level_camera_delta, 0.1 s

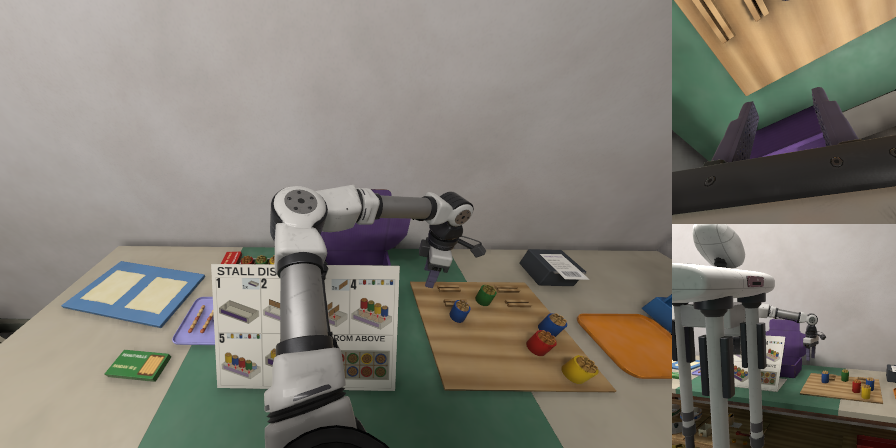R 270 499 440, 0 100 -1, -28 -1 -96, 55. Base. Camera 1481, 0 58 81, 100 0 0

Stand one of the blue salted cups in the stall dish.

R527500472500500500500 B500500500
